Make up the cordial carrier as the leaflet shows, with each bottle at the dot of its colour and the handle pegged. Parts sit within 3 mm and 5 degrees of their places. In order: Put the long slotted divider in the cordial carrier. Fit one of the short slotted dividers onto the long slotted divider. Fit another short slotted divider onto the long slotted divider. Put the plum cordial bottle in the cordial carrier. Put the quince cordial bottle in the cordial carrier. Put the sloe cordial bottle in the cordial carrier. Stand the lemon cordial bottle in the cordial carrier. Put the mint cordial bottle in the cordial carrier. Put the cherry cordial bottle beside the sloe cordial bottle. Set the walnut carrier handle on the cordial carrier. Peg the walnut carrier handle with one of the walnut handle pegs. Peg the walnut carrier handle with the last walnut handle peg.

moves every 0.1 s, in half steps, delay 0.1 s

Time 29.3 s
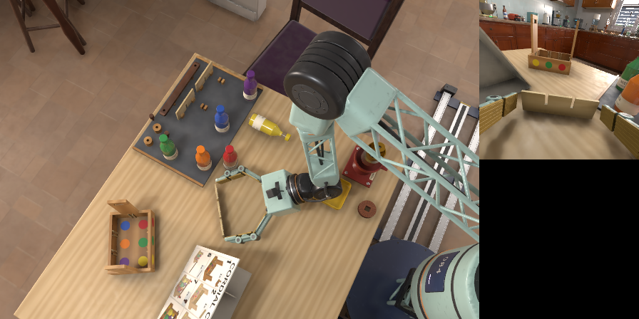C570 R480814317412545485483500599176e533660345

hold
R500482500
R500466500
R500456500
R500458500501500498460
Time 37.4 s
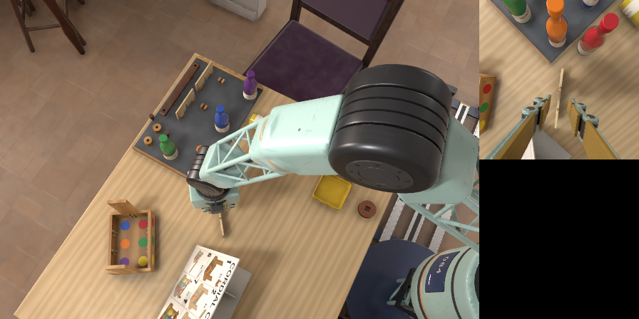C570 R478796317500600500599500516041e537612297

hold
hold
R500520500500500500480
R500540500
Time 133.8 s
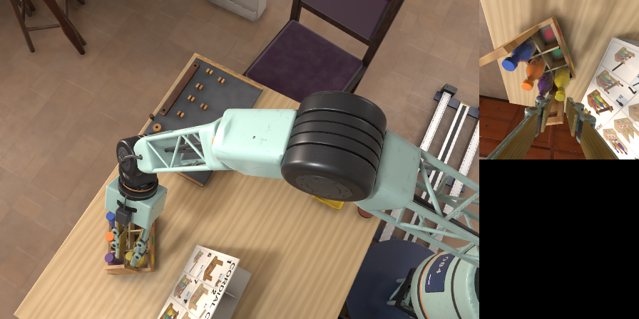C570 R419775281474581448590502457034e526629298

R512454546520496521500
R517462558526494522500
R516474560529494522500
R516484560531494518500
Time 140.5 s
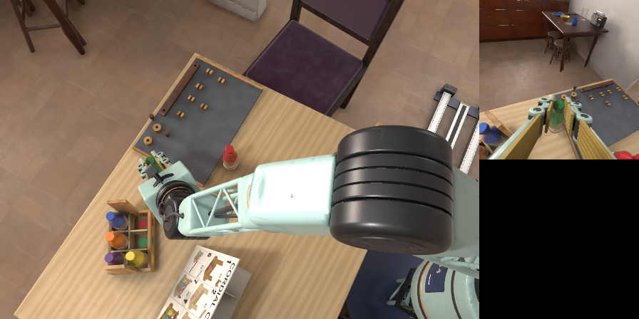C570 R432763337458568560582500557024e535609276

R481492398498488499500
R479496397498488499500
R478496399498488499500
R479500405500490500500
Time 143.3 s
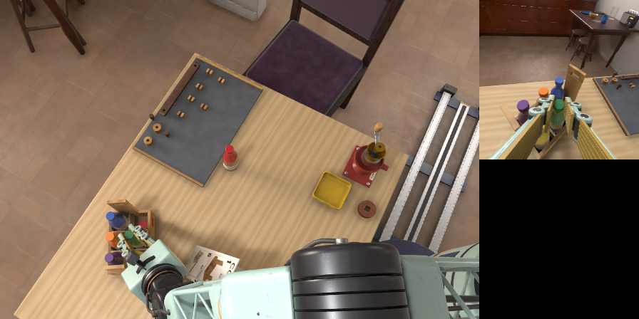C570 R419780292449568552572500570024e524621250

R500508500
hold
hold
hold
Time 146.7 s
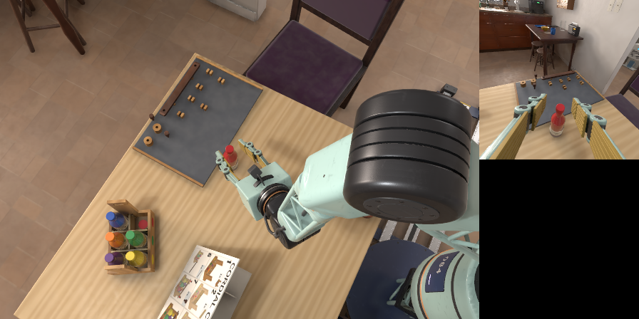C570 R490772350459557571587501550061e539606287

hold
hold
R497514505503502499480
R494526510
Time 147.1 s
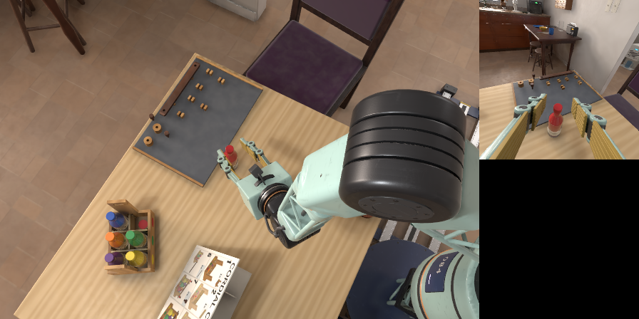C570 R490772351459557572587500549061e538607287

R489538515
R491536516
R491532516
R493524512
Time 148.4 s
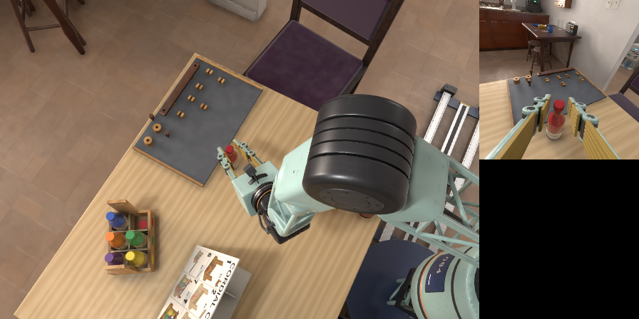C570 R487784356460556573587500548037e530619292

hold
hold
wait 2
R500486500
R498468499
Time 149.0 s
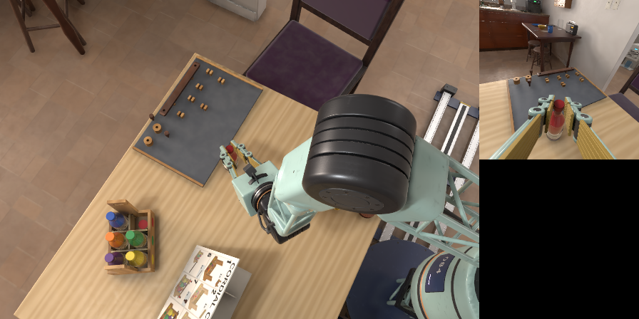C570 R487784356460556573587500548024e530619292

R492452491
R479444481500504500500
R459446467500506500500
R440450451502508501500
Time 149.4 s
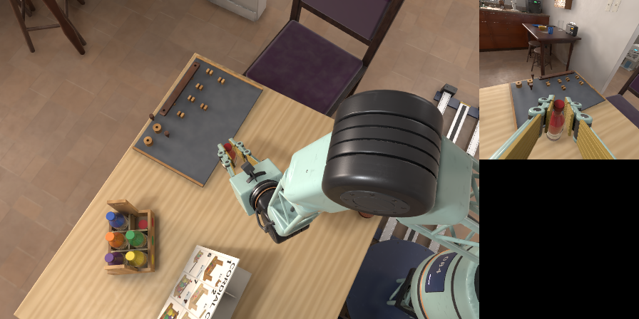C570 R485775354461556573588499548024e536611288

R428460442502508501500
R423470437502508501500
R422478436501508503500
R420482435501508505500
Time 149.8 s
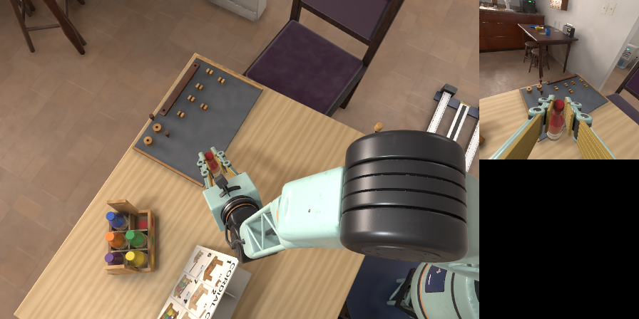C570 R471767342467557575591498541024e536606273

R422484436501506505500
R419488437502506504500
R421490438502506504500
R419494437501506503500
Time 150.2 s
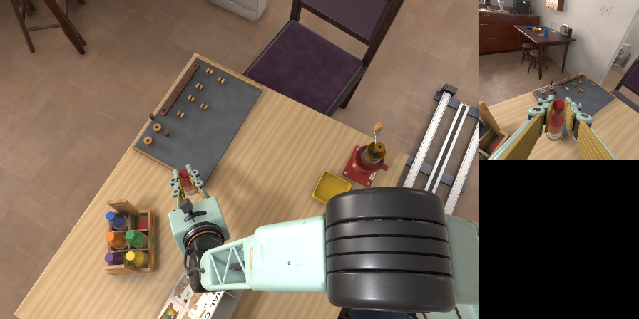C570 R454764328472556578594499534024e531611261

R418494438500506504500
R420496439501506505500
R426498445502504504500
R433500452502502504500
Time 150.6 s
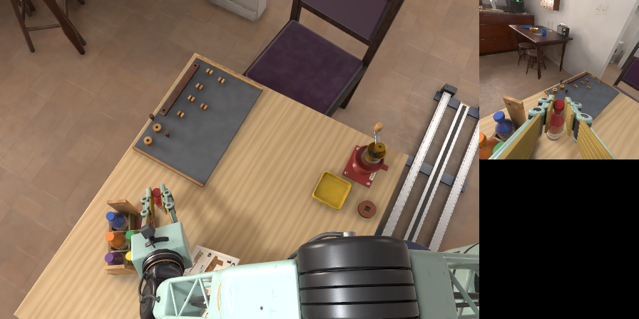C570 R437763315479557580596499527024e525620250

R443500462
R456500472501498505500
R469500482
R478502490
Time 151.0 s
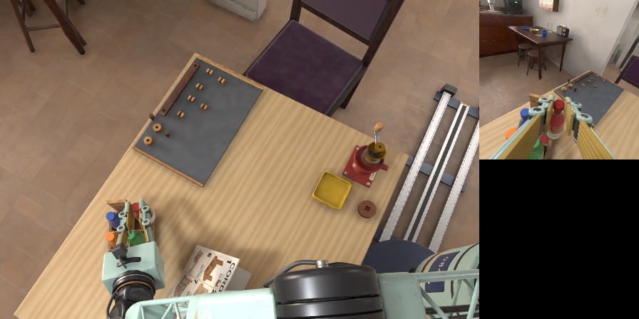C570 R424763306480556581597499524024e520628244

R489500496500498500500
R497498498500500500500
hold
hold
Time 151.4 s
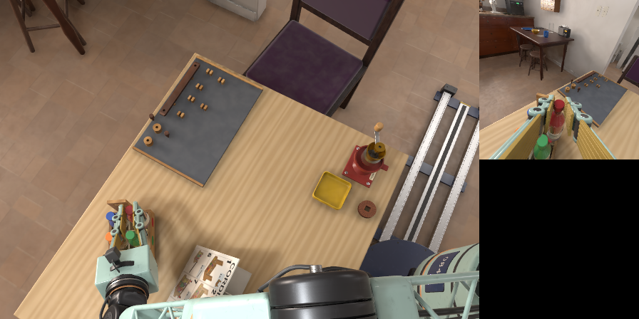C570 R421764304480556581597500525024e519630243

R493504500
R485510503
R482516503
R485518503
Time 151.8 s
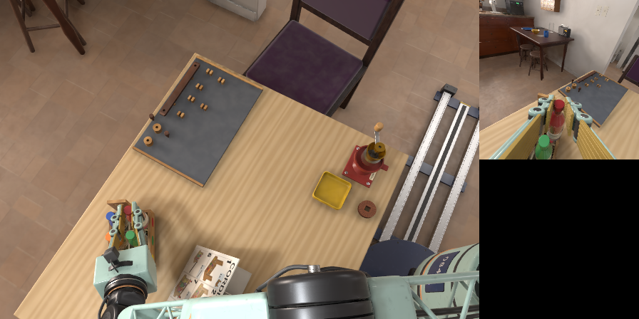C570 R420765305480556580597500524024e518632244

R488518500
R496522500
R500528500
R500534500
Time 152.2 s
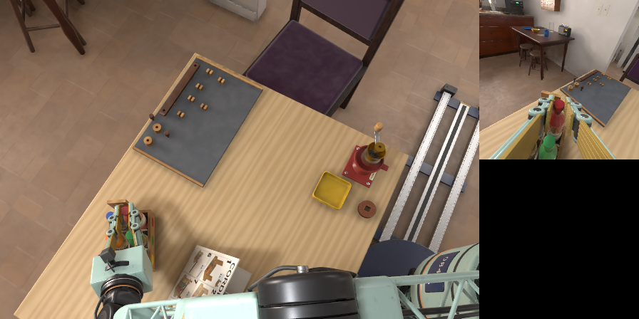C570 R417769305480556581597500524024e515637244

R500538500
R501538498
R501534498
R501524498
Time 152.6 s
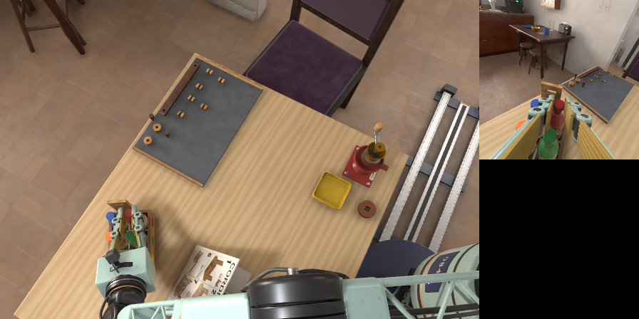C570 R417777305480555581597500524024e513642243

R501514498498500499500
R500510500
R500506500
hold
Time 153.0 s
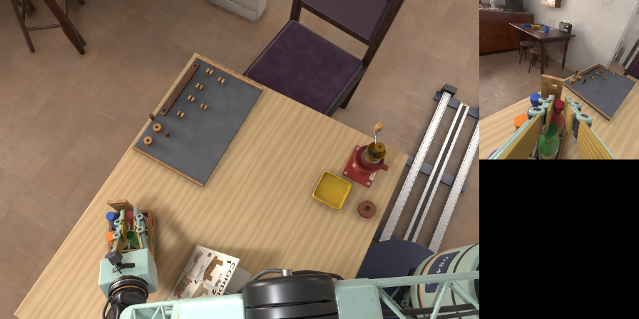C570 R417781305480556580597500524024e511645243

hold
R500502500500500500510
hold
hold
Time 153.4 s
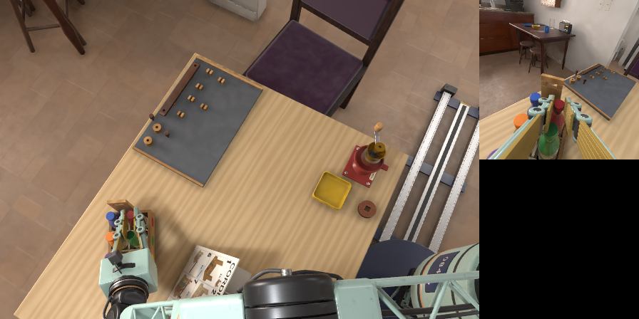C570 R417782305480556581597500524024e511645243

hold
hold
hold
R500482500
R500466500
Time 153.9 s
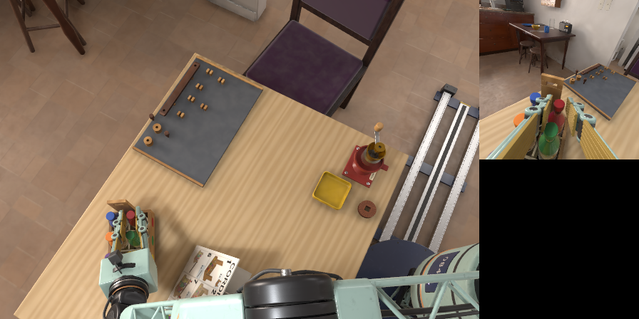C570 R417782305480556581597500524034e511645243

R502452501498502499500
R501446505
R503430518496506500500
R508422535493508500500
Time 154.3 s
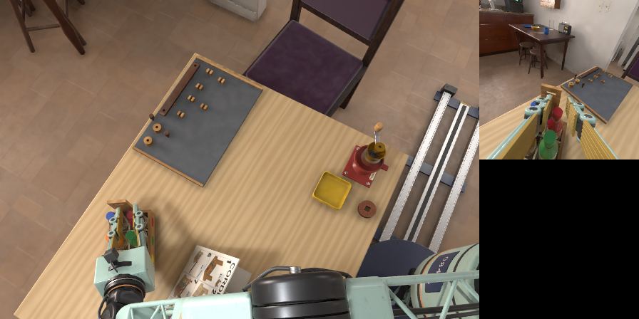C570 R417773305480556580597500524034e514639244

R514428559490510501500
R520444581490512501500
R524464597488514500500
R527480604487514502500
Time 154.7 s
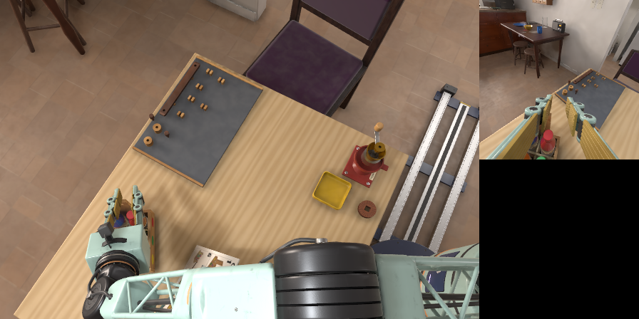C570 R420758317485561578598502517034e520627253

R528494607487514502500
R526504606487514502500
R526514606487514502500
R526518606487516502500
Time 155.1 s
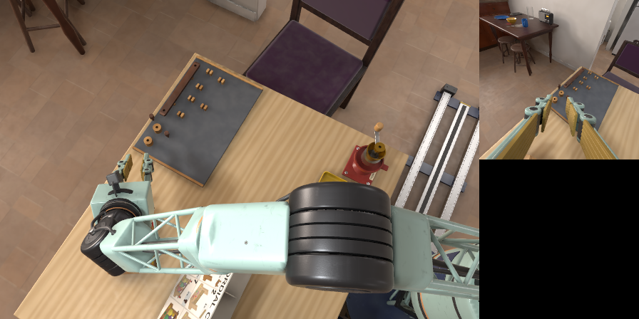C570 R426756339492568573600504507034e523623269

R527520604487516502500
R526524603486516504500
R527528604486514504500
R526530603486514504526
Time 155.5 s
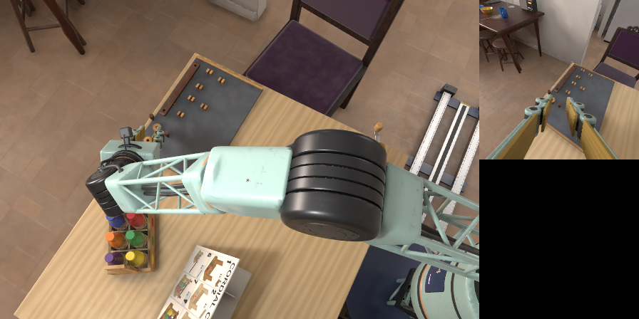C570 R432761362500575566600505494034e524626286

R527534601486516504500
R527534601486516504500
R527536601486514504500
R527540601486514504500
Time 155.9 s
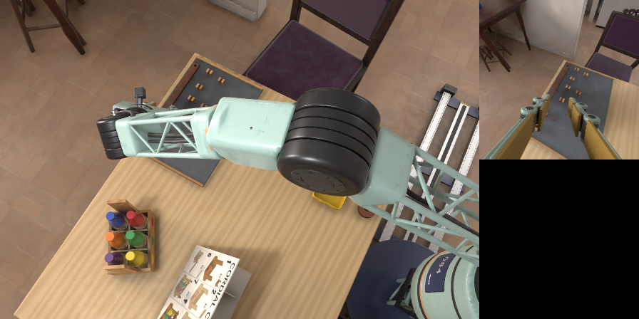C570 R437767384506582557598505481051e525633303

R526540598486514504500
R524540597486514504500
R526542598488514505500
R526544598490514506500
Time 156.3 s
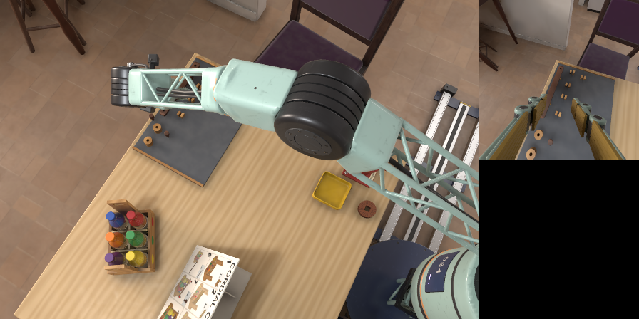C570 R443776405512588546595503469060e526645321

R524546597491512504500
R524548597491512504500
R524550597491512504500
R525550596491510504500
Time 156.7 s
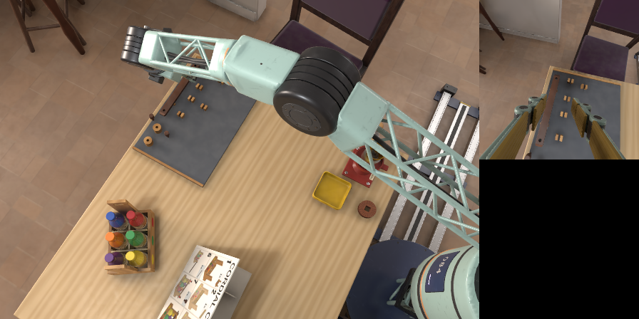C570 R448786426515592536591502459060e528662338

R523550592494508503500
R521548584496508502500
R515542562499506502500
R509532540501502503500
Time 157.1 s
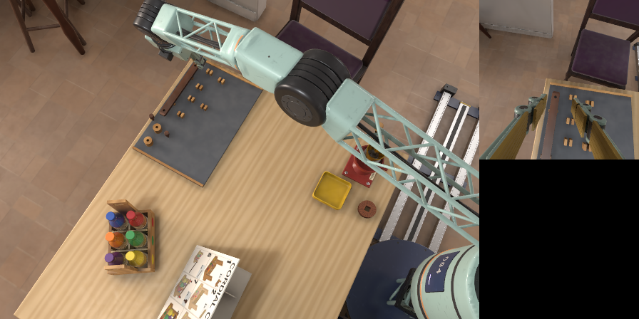C570 R453796446516595527588499452060e531687353

R502514520
R499504506503500499500
R497502501503500499500
hold
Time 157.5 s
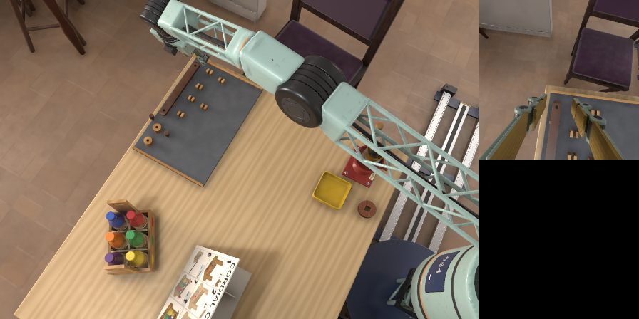C570 R455800451516595526587499450060e532697357

R500498500
R498502499500500500480
R499520502
R499540506
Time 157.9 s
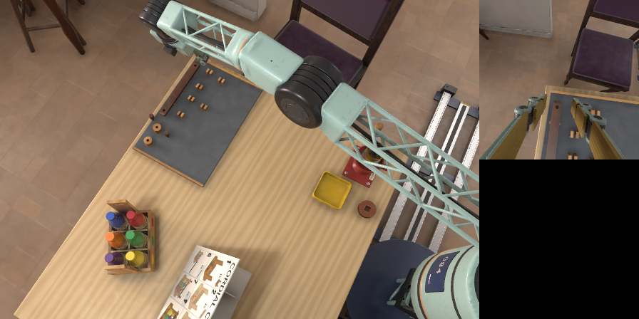C570 R454800451516595527587500451060e532697356

R500548507502500501500
R500544507
R501530505
R500526504
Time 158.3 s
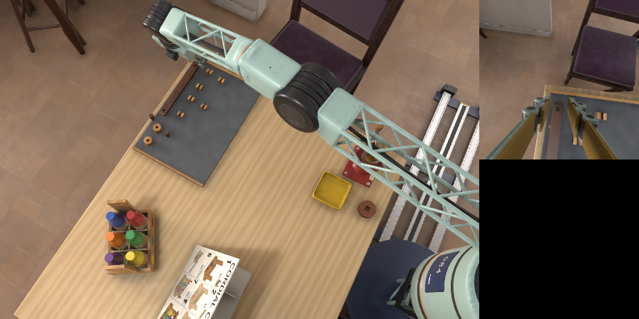C570 R455809452515595527587500450040e532705357

R501512503
hold
hold
R500498500500500500460
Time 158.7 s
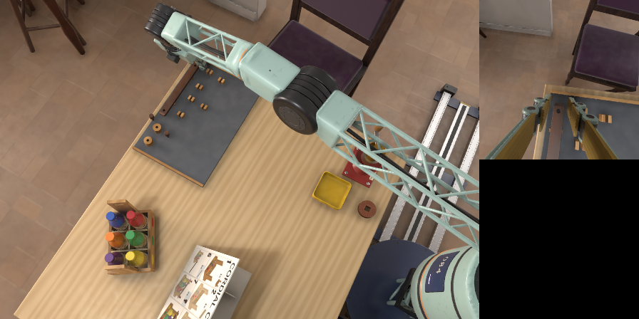C570 R455812453515595527587500450040e532707357

hold
hold
hold
hold
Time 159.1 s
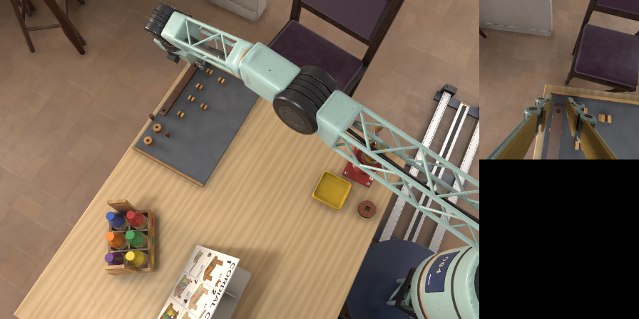C570 R455812453515595527587500450028e532707357

hold
hold
hold
R498484499
R498464496500498500500
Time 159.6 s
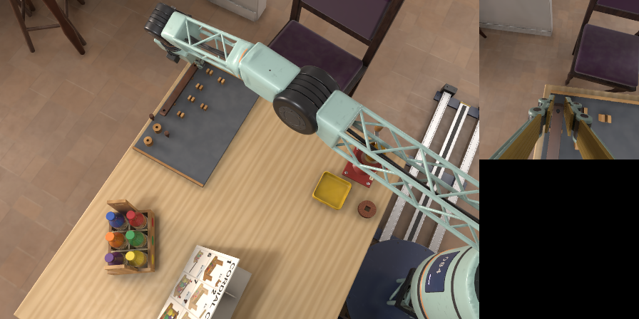C570 R455812453515595527587500450023e532707357

R489442482500492500500
R479436469498488499500
R463432448498482499500
R452436431498478499500
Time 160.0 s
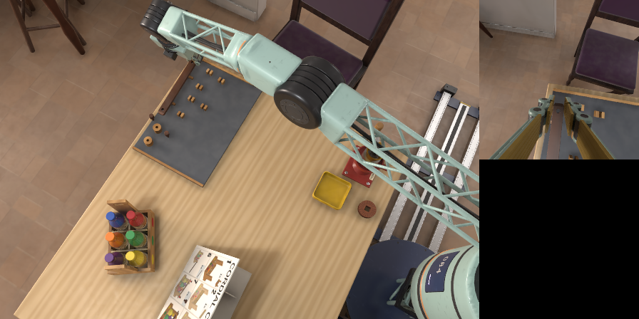C570 R452802450514595529589501455023e531694355

R447440420500474500500
R442450417497474501500
R442458417497472501500
R441460415497472501500
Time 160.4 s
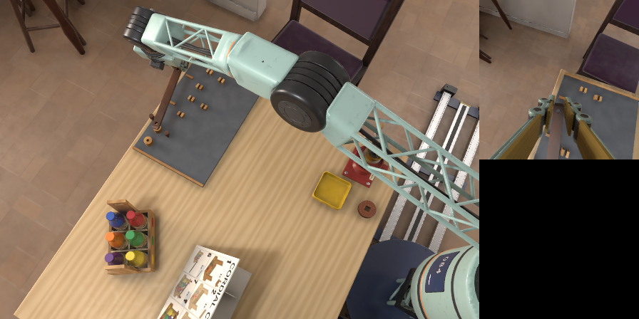C570 R441789433508595532596501473023e528674344

R440460412497472501500
R439464414498472499500
R439468414498474499500
R440472412497478501500
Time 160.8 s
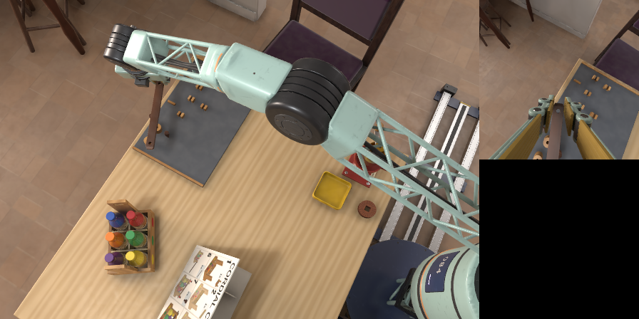C570 R428781415502594533600500494023e524663332

R438472411497484501500
R440474409497490501500
R444480414498494499500
R451484421
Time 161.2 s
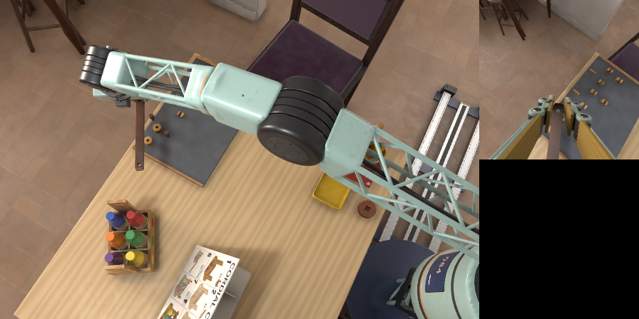C570 R415775395498595532600500506023e519660321

R459488435
R469492450
R480496463
R487500474
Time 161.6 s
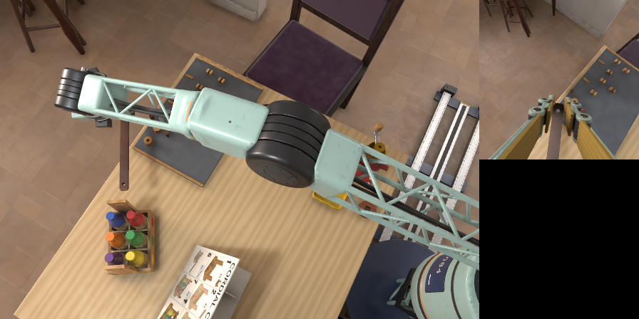C570 R406772381498595532600499507023e514663312

R494500487
hold
R500500500497500501500
hold
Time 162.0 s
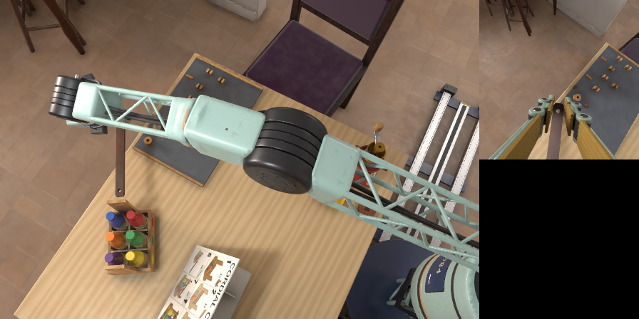C570 R404772377498595532600500508023e514664310

hold
R501500491500502500500
R502498485
R501498482
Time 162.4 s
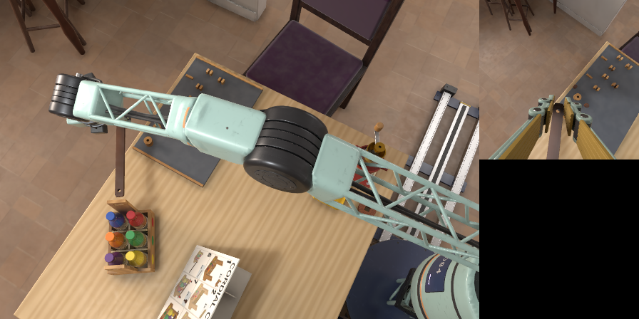C570 R404772377498595531600500507023e514663310

R501498482
R502500480
R500498479
R502500476
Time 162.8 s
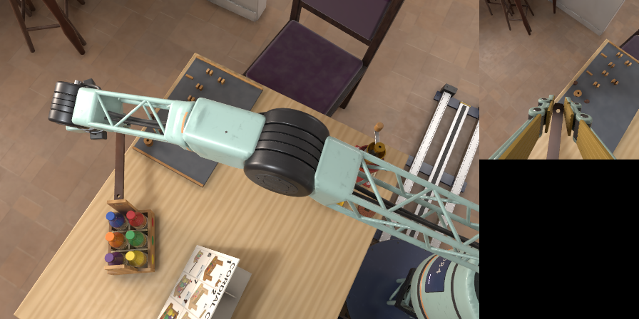C570 R405772373498595532600500507023e514660308

R502502469
R503500455
R504498445
R505498440
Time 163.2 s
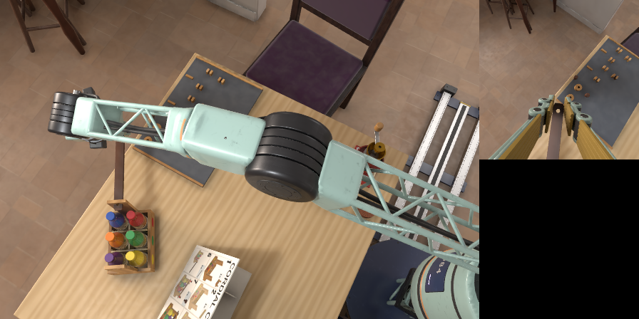C570 R405772366498595531600500507023e514656304

R505500440
R505500440
R505500440
R504500442
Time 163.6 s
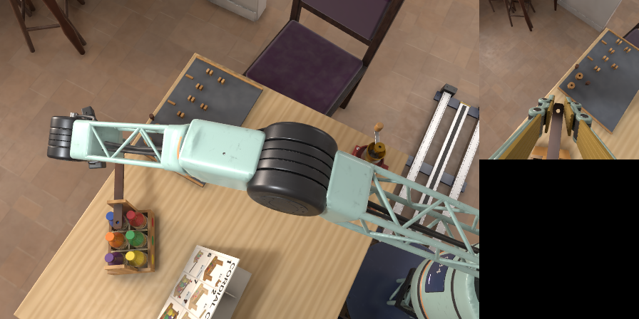C570 R406772353497595532600500507023e514649296

R504500442
R505500440
R505500443
R502500453
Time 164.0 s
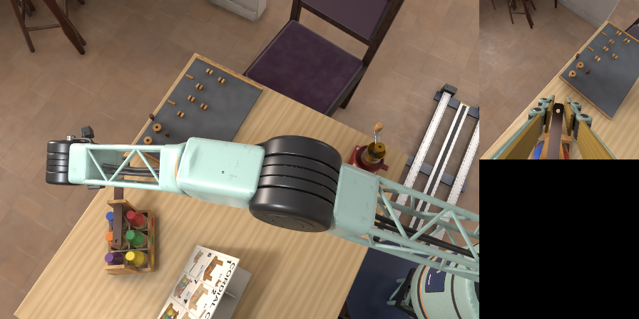C570 R407772340497595532600500507023e515645289

R502500464
R501500475
R500500479
R500500479
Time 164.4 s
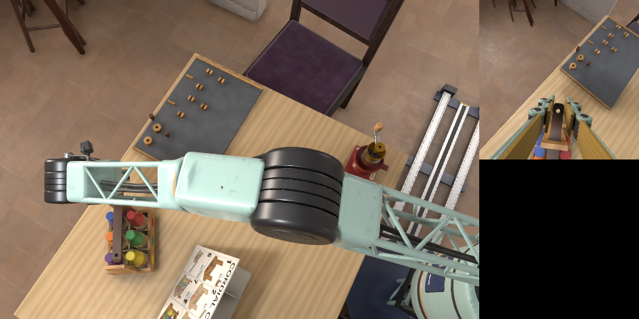C570 R408772332498595532600500507023e515643284

R502500480
R501500482
R501500482
R502500480
